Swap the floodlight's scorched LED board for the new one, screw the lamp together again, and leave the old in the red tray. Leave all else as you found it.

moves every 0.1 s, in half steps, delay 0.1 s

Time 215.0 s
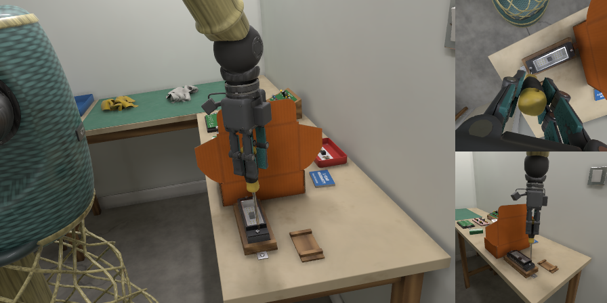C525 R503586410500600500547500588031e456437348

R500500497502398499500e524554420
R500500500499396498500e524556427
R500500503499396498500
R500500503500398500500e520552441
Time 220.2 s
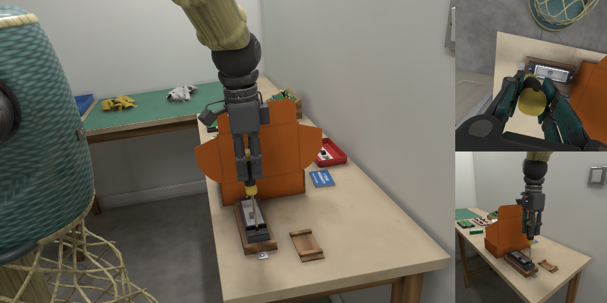C525 R502588411501600500482500598031e462450330

hold
hold
R501504504497528502500
R504506505498552504500
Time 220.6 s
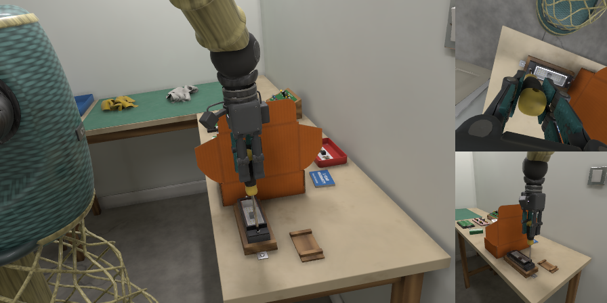C525 R501588410501600500482500598031e462450330

R502506503498538501500e501486530
hold
hold
hold
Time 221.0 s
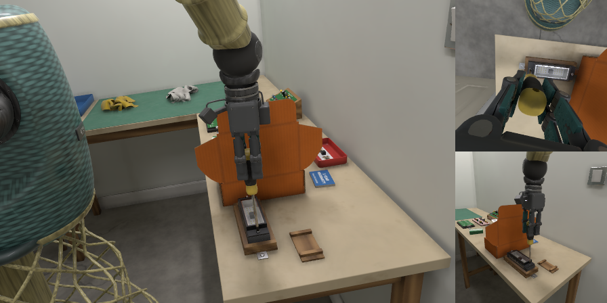C525 R502588411500600499506501600031e462446335

R501506502500534500500
R501506504500558500500e493472549
R500506503499544498500
hold
